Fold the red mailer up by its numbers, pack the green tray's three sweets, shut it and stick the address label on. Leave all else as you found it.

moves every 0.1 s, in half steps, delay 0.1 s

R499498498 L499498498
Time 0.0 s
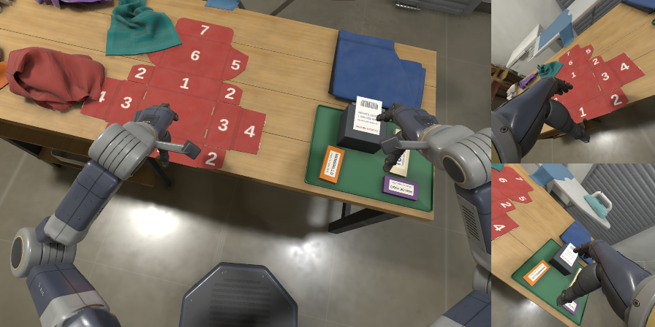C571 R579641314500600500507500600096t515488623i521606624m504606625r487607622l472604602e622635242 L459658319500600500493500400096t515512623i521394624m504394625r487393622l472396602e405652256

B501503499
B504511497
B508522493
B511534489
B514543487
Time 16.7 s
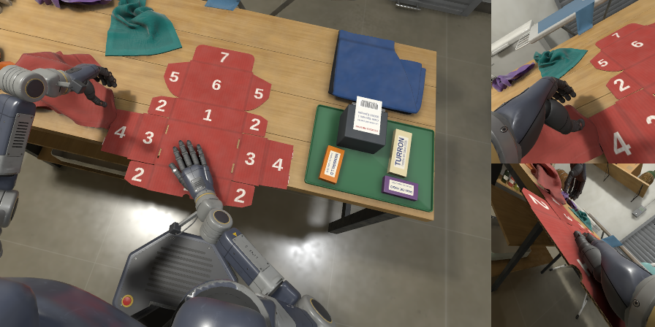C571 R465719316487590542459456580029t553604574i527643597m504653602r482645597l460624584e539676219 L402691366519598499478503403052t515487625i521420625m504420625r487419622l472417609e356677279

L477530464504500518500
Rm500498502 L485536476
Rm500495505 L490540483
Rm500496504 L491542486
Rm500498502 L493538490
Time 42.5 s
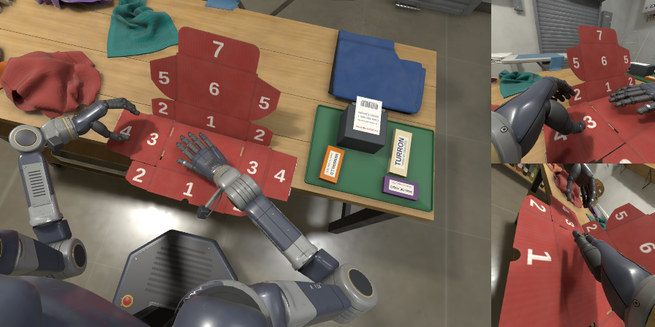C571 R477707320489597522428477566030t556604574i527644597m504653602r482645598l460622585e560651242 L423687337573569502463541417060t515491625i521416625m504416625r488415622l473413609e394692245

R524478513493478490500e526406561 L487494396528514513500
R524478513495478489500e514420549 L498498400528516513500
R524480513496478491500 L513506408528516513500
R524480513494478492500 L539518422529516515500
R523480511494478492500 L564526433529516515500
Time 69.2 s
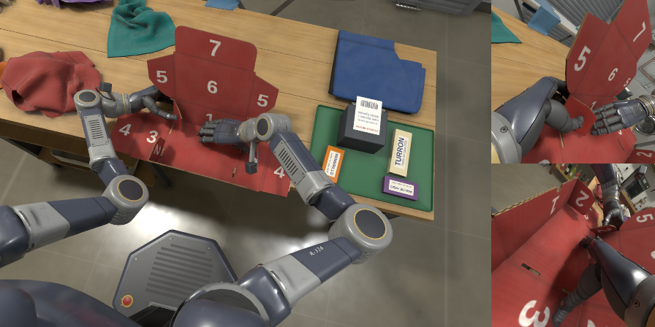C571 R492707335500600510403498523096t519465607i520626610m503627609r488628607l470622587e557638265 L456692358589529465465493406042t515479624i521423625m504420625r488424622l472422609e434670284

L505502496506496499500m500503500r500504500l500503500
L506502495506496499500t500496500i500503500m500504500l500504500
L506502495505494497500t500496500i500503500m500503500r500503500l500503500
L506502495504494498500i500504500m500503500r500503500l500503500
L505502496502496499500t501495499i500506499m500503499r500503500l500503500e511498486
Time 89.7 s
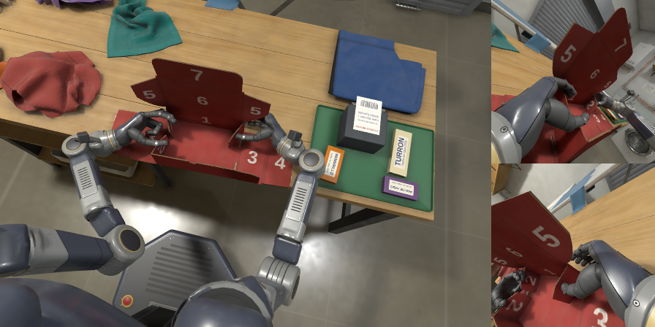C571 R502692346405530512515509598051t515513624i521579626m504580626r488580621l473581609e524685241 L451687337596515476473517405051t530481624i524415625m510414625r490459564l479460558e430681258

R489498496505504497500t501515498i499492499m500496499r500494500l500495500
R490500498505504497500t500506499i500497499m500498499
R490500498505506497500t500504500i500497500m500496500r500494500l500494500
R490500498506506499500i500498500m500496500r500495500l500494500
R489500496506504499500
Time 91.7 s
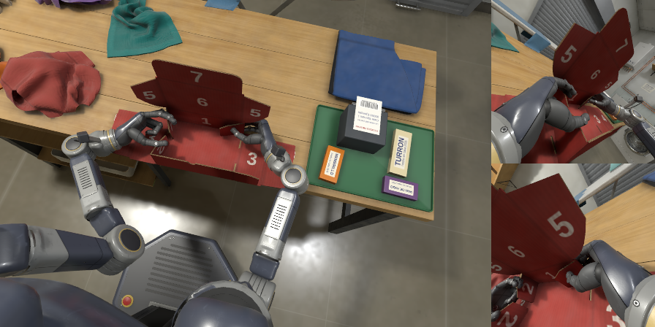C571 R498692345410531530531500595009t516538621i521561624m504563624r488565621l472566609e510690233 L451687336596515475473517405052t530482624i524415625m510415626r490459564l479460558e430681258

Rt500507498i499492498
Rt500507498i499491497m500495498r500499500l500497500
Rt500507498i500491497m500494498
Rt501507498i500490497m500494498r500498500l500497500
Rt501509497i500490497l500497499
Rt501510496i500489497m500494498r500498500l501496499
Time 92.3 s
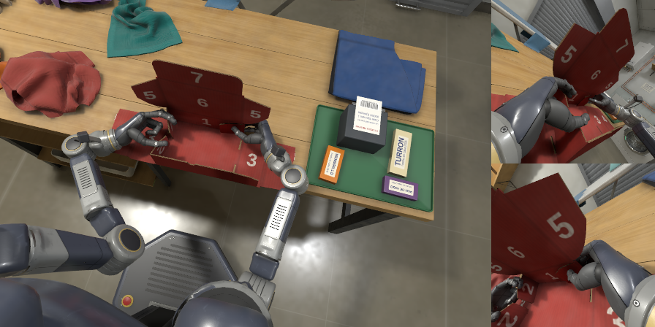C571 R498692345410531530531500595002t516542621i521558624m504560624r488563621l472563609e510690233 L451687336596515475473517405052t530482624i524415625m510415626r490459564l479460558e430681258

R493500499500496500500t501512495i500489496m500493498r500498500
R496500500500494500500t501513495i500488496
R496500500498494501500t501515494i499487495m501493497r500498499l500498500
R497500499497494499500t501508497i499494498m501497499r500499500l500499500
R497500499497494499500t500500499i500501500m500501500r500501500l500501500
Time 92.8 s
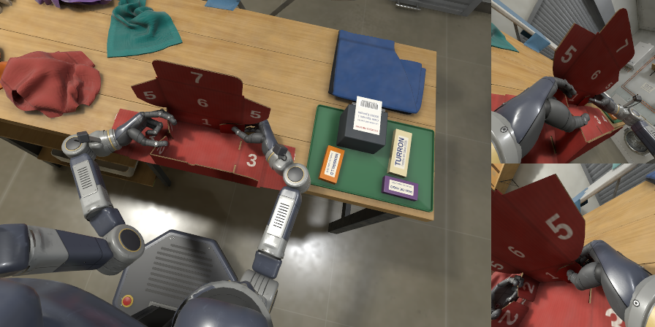C571 R499692345408531526527500596003t516541622i521558624m504559624r488561621l472562609e513689234 L451687336596515475473517405052t530482624i524415625m510415626r490459564l479460558e430681258

R500500500498494501500t500499500r500502500
R500500500498494501500t500498500i500502500m499502500r500503500l500503500
R503500501500494500500t500501500i500500499m500500499r500501500l500501500
R503500503500496500500t500500499i500501500m500501500r500502500l500502500
R503500503497496499500t500491501i500508500m500508500r500508500l500509500
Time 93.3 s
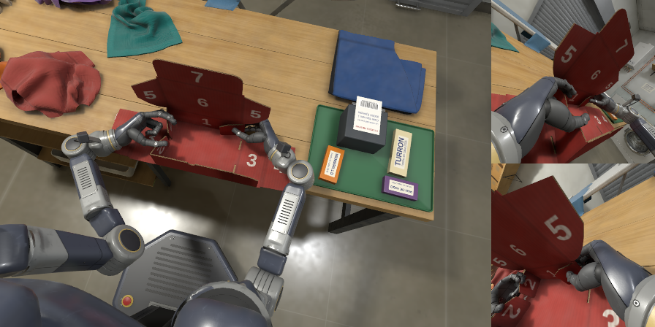C571 R499692345407530521523501597008t515538622i521561624m504562624r488564621l473564609e516688236 L451687336596515475473517405052t530482624i524415625m510415625r490459564l479460558e430681258

R506500504496494500500t500486502i500511501m500510501r500507500
R508502503495494503500t500484502r500506500l500508500
R506502504495494503500t500484501i500506500m500505500r500505500l500505500
R506500504494494501500t500484500i500506500m500506500r500506501l500506500
R505500502494494501500t500488500l500505500
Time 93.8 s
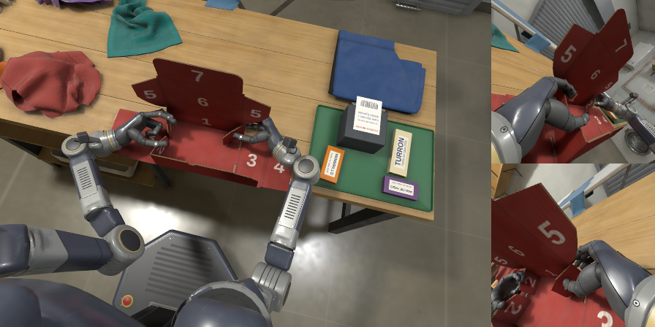C571 R501692345406530514517507598046t515513624i521575625m504575625r488576622l473577609e521686239 L451687336596515475473517405052t530482624i524415625m510415625r490459564l479460558e430681258

R505500502494494501500t500492500i500506500m500506500r500506500l500506500
R505500502495494503500t500501500
R508500503496494500500t500501500i500506500m500505500r500506500l500505500
R512500503498492496500
R516500501499488494500t500498500i500505500m500505500r500505500l500505500
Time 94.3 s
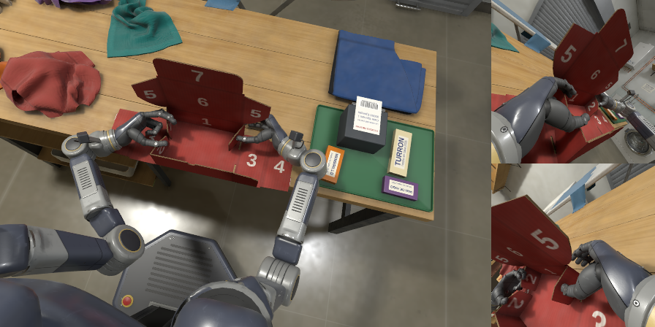C571 R504692345405531507511510599056t515510624i521582625m504581625r488583622l473584609e526684242 L451687336596515475473517405052t530482624i524415625m510415625r490459564l479460558e430681258

R516500501499488494500
R527500496499490487500t500505500i500498500m500499500r500497500l500497500
R547498487500490476500t501513500i500493500m500495500e540476506
R552500474505494469500t500504500i500498500m500499500
R538504458514504467500t500510499i500494500m500497500
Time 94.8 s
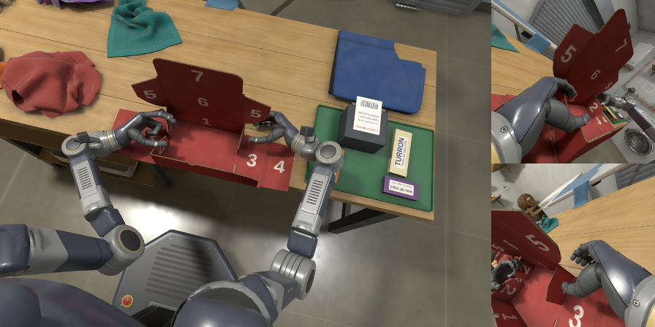C571 R514693342411546499503508600048t516517624i521580625m504581625r488581622l473583609e534679244 L451687336596515475473517405052t530482624i524415625m510415625r490459564l479460558e430681258

R521506446518510467500t499496500i500501500m500499500
R515506442518510467500m500499500
R513502437519510469500
R513498428517510470500
R512488417517510470500
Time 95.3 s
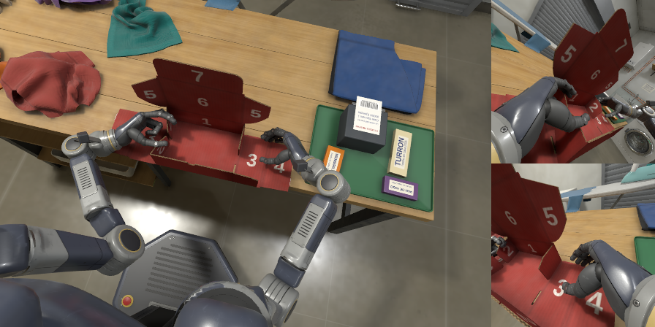C571 R520694326429568518513488598051t514514624i521580625m504580625r488581622l473583609e518688228 L451687336596515475473517405052t530482624i524415625m510415625r490459564l479460558e430681258

R511476405517510470500
R511470394517510470500
R510468392515508471500
R508472393516508473500
R505478396516508473500e411490528
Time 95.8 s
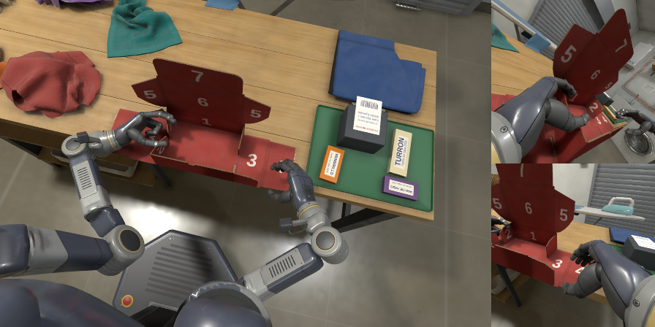C571 R525687299453580537517467593051t514514624i521580625m504580625r488581622l473583609e485691229 L451687336596514475473517405052t530482624i524415625m510415625r490459564l479460558e430681258

R487492420517508470500e409482518
R464516455516508468500e383466519
R447536485517510470500e361444524
R438544500519510469500e358422526
R434548504519510469500e370408514
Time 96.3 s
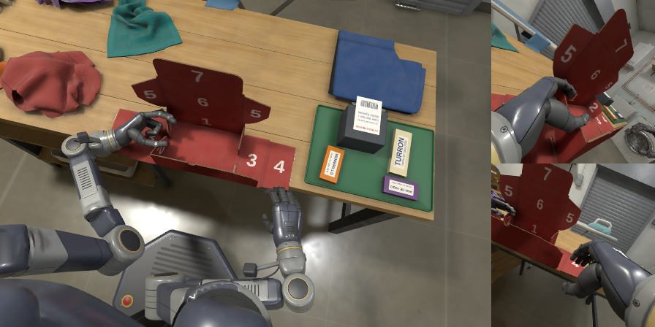C571 R517692288481581555514446583051t514514624i521580625m504580625r488581622l473583609e452679235 L451687336596514475473517405052t530482624i524415625m510415625r490459564l479460558e430681258

R434548504518510467500e389404494
R447548505515510471500e423422491
R474542510511508477500e464458493
R494530511508504483500e489486490
R501516506503502492500e498498492
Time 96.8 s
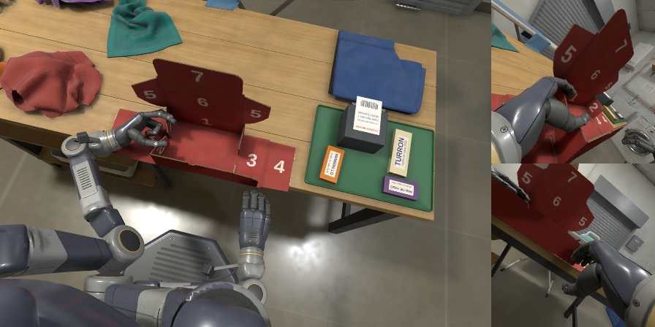C571 R508703290505574567507433574051t514514624i521580625m504580625r488581622l473583609e435662233 L450687336596514476473517405052t530482624i524415625m510415625r490459564l479460558e430681258

hold
hold
hold
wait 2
R502500504
hold
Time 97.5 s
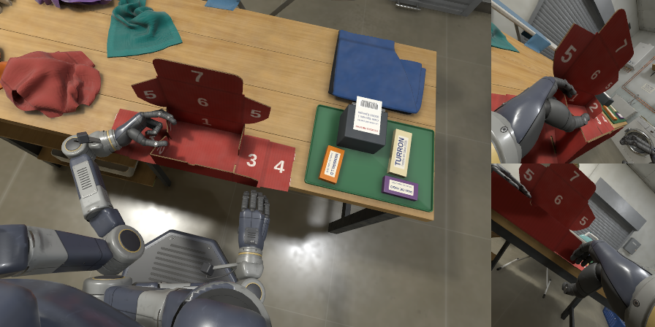C571 R508703290506574567506433574051t514514624i521580625m504580625r488581622l473583609e435663233 L450687336596514476473517405052t530482624i524415625m510415625r490459564l479460558e430681258

hold
hold
R504498533497500499500
R505494564494500501500
R500488562481500502500
R490480544469500503500e491488500
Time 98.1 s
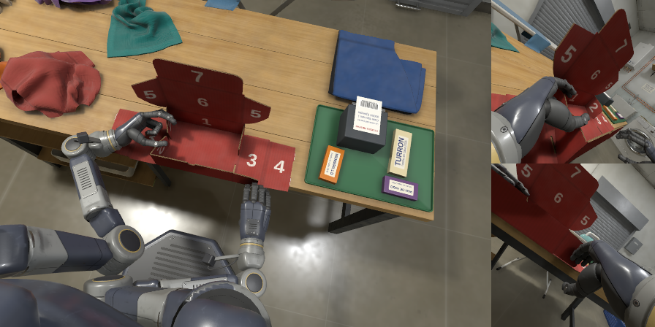C571 R508703299505579561507438578051t514514624i521580625m504580625r488581622l473583609e435663232 L451687336596514476473517405052t530482624i524415625m510415625r490459564l479460558e430681258

R483474534462500504500e487484506
R480474529461502502500e495490498
R479474525461502502500e499500494
R475474522462502504500e504506500
R475476522462504504500i500503500e513516509
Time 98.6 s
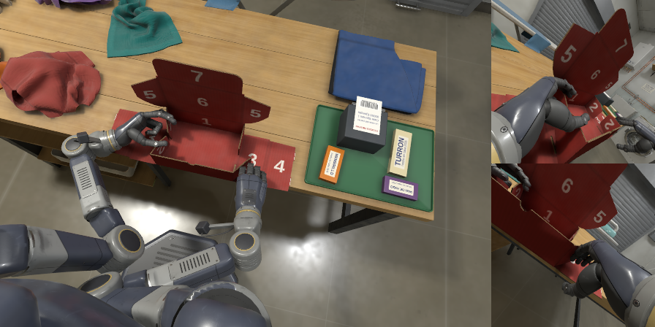C571 R504697305503594533509467594050t514514624i521578625m504580625r488581622l473583609e434662233 L450687336596514476473517405052t530482624i524415625m510415625r490459564l479460558e430681258

R472478521464506503500t501503500i500500501m500497500r500497500l500497500e517520512
R463482519470508503500t501506500i501498500m500499500e499500507
R453488517479510503500t501514499i501493500m501497500r500495500l500495500e487482495
R455494512490506502500t502524495i502487498m501494499e489488481
R462500509496500502500t502525493i502486497m500491498r500494500l500495500e496498473
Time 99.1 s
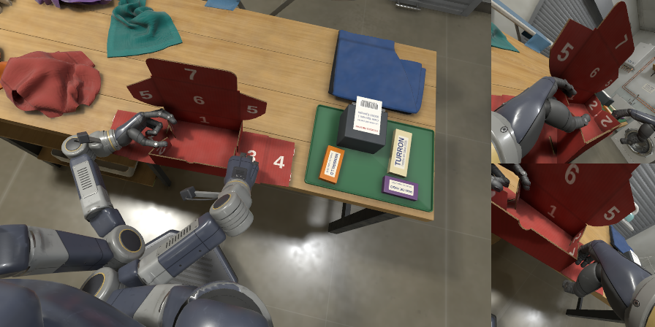C571 R496692308502600508520492598030t516528623i518571625m504576625r488576622l473578609e434662233 L450687336596515476474517405058t531486624i524415625m510411625r490459564l479460558e430681258

R467502509498500501500t502523492i502486496m500489498e500502471
R467504511t500509498i502492499r500494500l500494500e503504472
R469504510498498501500t500500501i502497500m500496500e504506474
R469504510498498501500t500497503i502498501m500497501r500495500l500494500e503504477
R471504509498498501500t500499502i502498500m500497501e498500481
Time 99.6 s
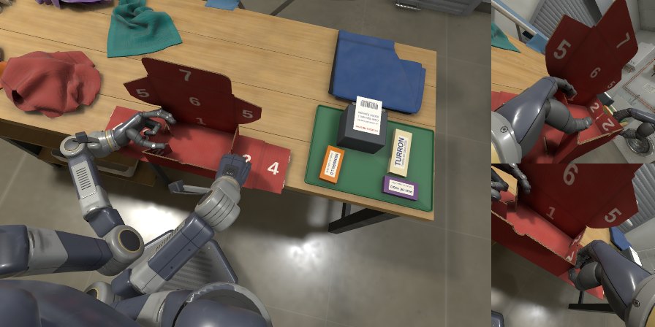C571 R493691308502600508525492597001t517545618i519558623m504565623r488569622l473571609e435663227 L450687336596515476474516405063t532491624i524415625m510411625r490459564l479460558e430681258

R473504508t500504499i501496499m500496500r500494500l500495500
R471504509498496501500t501511496i501493498m500494499e500500485
R471502509t502514494i501491497m500494498r500494500l500494500e503504483
R473502508498496501500t503518491i501488495m500494498e500502485
R475502507t504518491i501486495m500495499r500495500l500494500
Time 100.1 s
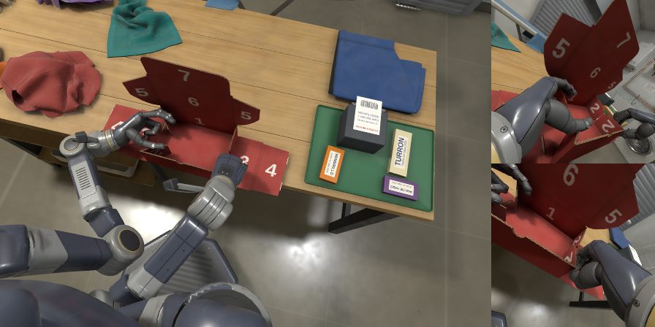C571 R491691308503600507527493596000t515548619i519556623m504558622r488561622l473563609e436663225 L449687336596515476474516405063t532491624i524415625m509411625r490459564l479460558e430681258

R476502509501496502500t504519490i500485494m500495499r500496500
Rt504519489i500484493r500496500l500496500
Rt504520489i500483493m500495499r500496500l500497500
hold
Rt505520489i500482493l500498500
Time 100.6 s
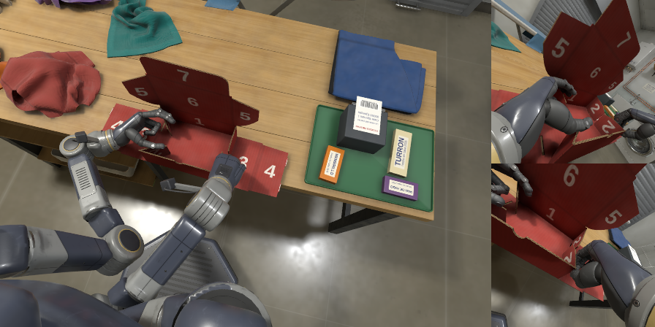C571 R490691308503600507528492596000t514550618i520556624m504554623r488555622l473557609e435663224 L449687336596515476474516405063t532491624i524415625m509411625r490459564l479460558e430681258

Rt505521488i499481492m501494498r500498500l500498500
Rl500498500
Rt505520489r500498500l500498500
R491502504t503510495i496494497m500495498r499500500l499500500
R497502503498496501500t500490505i497505502m500502501r499505500l499505500
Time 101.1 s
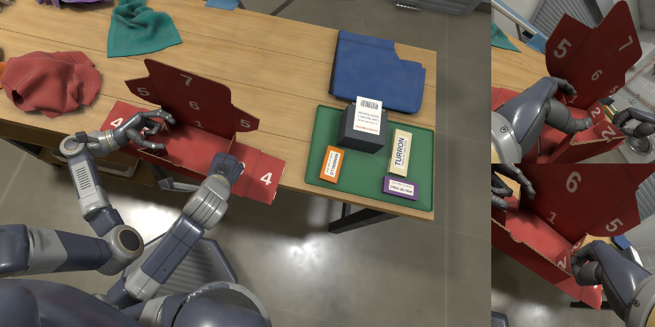C571 R489691309502600507526492596000t516558616i524545621m504554623r488552622l473554609e435663224 L450687336596515476473516405062t531491624i524415625m509412625r490459564l479460558e430681258

R502502504498496501500t500478508i499513504m500506502r500508500l500506500
R505504502500496500500t501476508i500512504l500507500
R509504500500496500500t501474508i501514503m500508501r500507500l500507500
R509502500t501476508i500512503m500506501r500503500l500504500
R508502503500498500500t500472508i502517505m500510502r500505500l500505500
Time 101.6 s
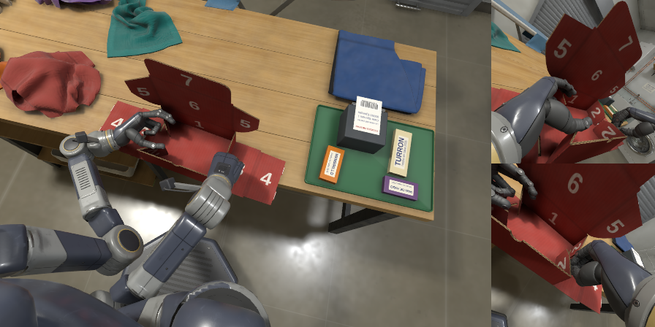C571 R490691309502600507524493597000t514555616i522549621m504556623r487562622l472564609e436665226 L449687336596515476473516405062t531490624i524415625m509412625r490459564l479460558e430681258

R508502503t500474507i502514505m500507502r500501500l500501500
R511502499500496500500t500469507i503519505m500511502r500506500l500506500
R513502499t500486503i500508502m501503501r500501500l500501500
R513502499498496501500t500490501i498509500m501507500r500507500l500507500
R513502499498496501500t501497501i498503500m500503500r500503500l500503500
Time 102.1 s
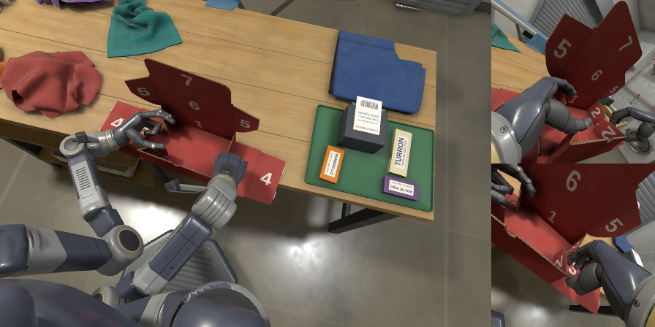C571 R492692309502600507521492597024t513527623i523566627m504566625r487566622l472569609e438667228 L449687336596515476473516405062t531490624i524415625m509412625r490459564l479460558e430681258

R514502498500496500500t501493500i499507499m500507500r500507500l500507500
R516502497500494500500t501497500i499503499m500503500r500503500l500503500
R519502493500494500500t501494501i499506499m500507500r500506500l500506500
R524502491500494500500t501497501i499503500m500504500r500503500l500503500
R529502487500492500500t500494501i500506500m500506500r500506499l500506500
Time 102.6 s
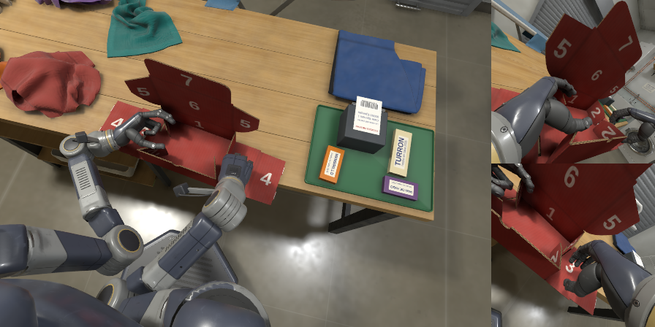C571 R497692307501600507515493599042t515518624i521575625m504575625r487576622l473578609e442671231 L449687336596515476473516405062t531490624i524415625m509412625r490459564l479460558e430681258

R535502484500492500500t500497500i500503500m500503500r500503499l500503500e522520523
R549506477503490501500t500492500i500508500m500508500r500508500l500506500e531524525
R561510470510488502500e541530523
R554514464519486502500l500504500e523516511
R539518465526486504500l500503500
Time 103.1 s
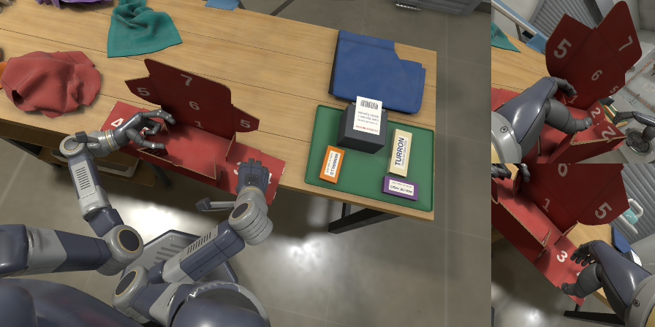C571 R509693301500599513506487599058t515511625i521584626m504584625r487584622l472585609e450677236 L450687336596515476473516405062t531490624i524415625m509412625r490459564l479460558e430681258

R529520467530488504500
R527524468532488503500e505504502
R529524467532488503500e522516494
R531524466530486504500e533524491
R531524466530486504500e539526489
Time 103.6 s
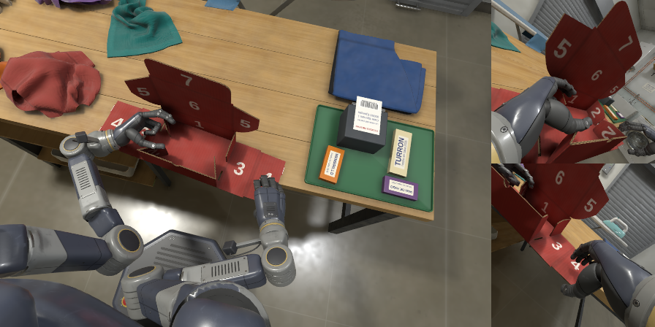C571 R516699293494591540495460591060t515510625i521584626m504584625r487584622l472587609e453679236 L450687336596515476473516405062t531491624i524415625m509412625r490459564l479460558e430681258

R529524467530488504500e542526485
R529522467531488505500e544526486
R530524469532488503500e551526492
R530524469530486504500e553524491
R530524469530486504500e556524487
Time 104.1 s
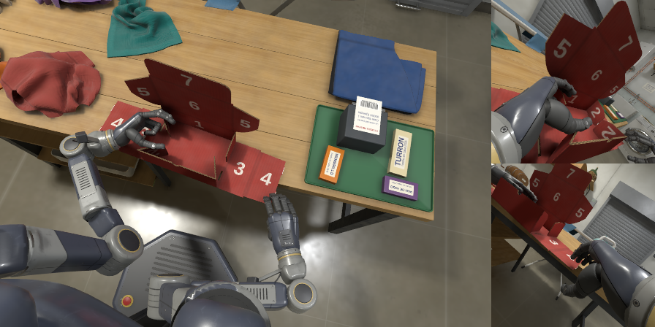C571 R524704284485575564487434574060t515510625i521584626m504584625r487584622l472587609e466686233 L450687336596515476473516405062t531491624i524415625m509412625r490459564l479460558e430681258

R529524471528488503500
R523522474525490502500
R517514484517494503500
R507506492507496501500
R502502499
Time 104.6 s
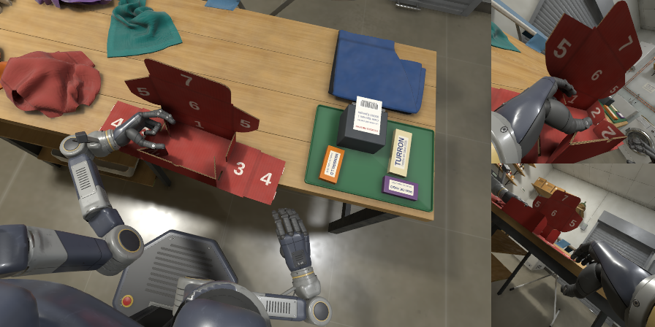C571 R530708278476559578483419556060t515510625i521584626m504584625r487584622l472587609e477690232 L450687336596515476473516405062t531491624i524415625m509412625r490459564l479460558e430681258

hold
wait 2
Rt500499500i500501500
Rt500495501i501507501m500504501r500494498l500498500
Rt500487501i502514501m501511501r501473488l502481499
Rt500482499i502515500m502517500r502461469l505461487
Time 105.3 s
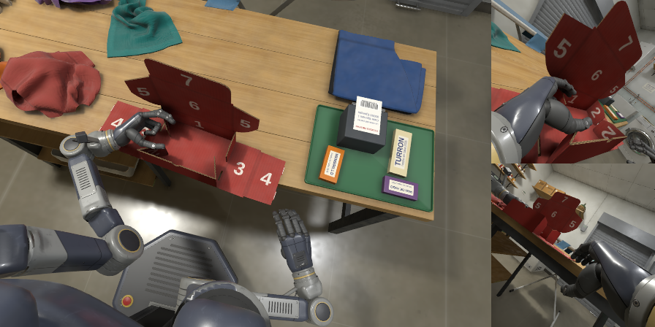C571 R530709278476559577482419556067t515506625i522589626m504587626r487580620l473585610e477690232 L450687336596515476473516405062t531491624i524415625m509412625r490459564l479460558e430681258

Rt500485497i502513497m502517499r502465456l506456462
Rr502484459l504474453
Rr501496477l501493467
hold
Rr500500498l500501497
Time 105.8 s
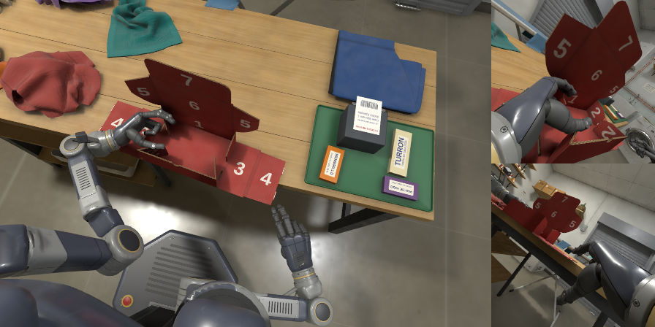C571 R530709278476559577482419556096t515489623i524601626m506606625r490540568l479539561e477690232 L450687336596515476473516405062t531491624i524415625m509412625r490459564l479460558e430681258

Rr500500499l500500498
Rr500500499
hold
hold
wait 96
R497500503505502502500t500513501i500493500m500492500
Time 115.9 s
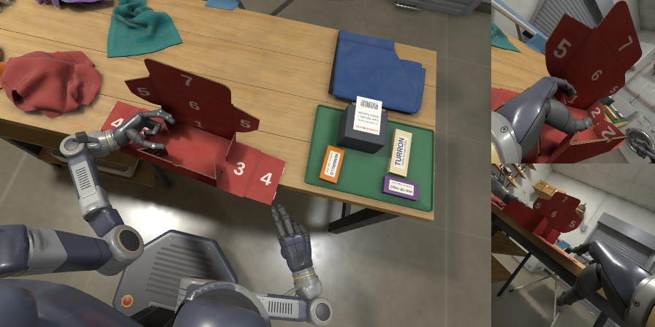C571 R530709278476559577482419556096t515488623i524604625m506606625r490540566l478539559e477690232 L450687336596515476473516405062t531491624i524415625m509412625r490459564l479460558e430681258

R494500507511504504500t500518501i500489500m500488500
R493500508512504503500t500516501i500489500m500488500
R493500508512504501500t500514501i500489500m500488500
R493498508512504501500t500513500i500488500m500488500
R493500508511504504500t500512500i500489500m500488500
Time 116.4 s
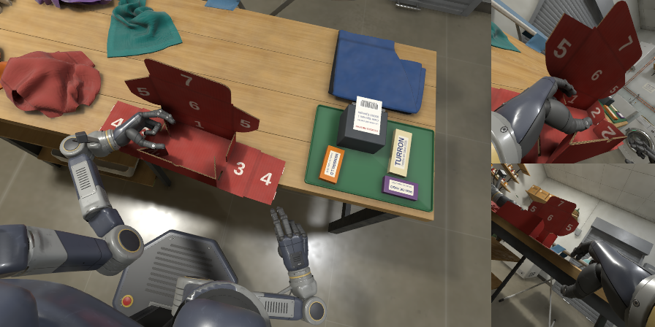C571 R528708279478550584486413548059t515512625i524585626m506587625r490540566l478539559e475689232 L450687336596515476473516405062t531491624i524415625m509412625r490459564l479460558e430681258

R493500508511504504500t500509500i500489500m500488500
R493500508512504501500t500509500i500488500m500488500
R494498507512504501500t500509500i500488500m500488500
R493498508512504503500t500501500i500498500m500498500
R493500508511504504500t501514496i499492498m500493497r500501498l501501499
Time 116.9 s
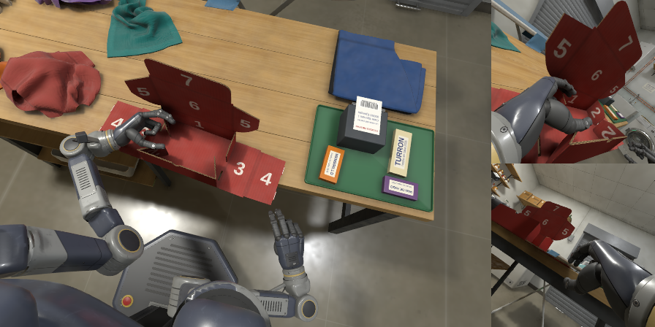C571 R526707281480539590490408538030t515525625i524569626m506570625r490540566l478539559e472689232 L450687336596515476473516405062t531491624i524415625m509412625r490459564l479460558e430681258

R493500508511504504500t500502500i500498500m500497500r500501500l501500500
R493500510512504501500t501513496i499492498m500492498r500500499l500500499e492498493
R493500510512504501500t500497502i501500501m500500502r500500501l500500501e491498489
R493500508512504503500t501504499i500497499m500498499r500500499l501500500
R493498508512506503500t501514496i499492498m500493498r500500497l500501498
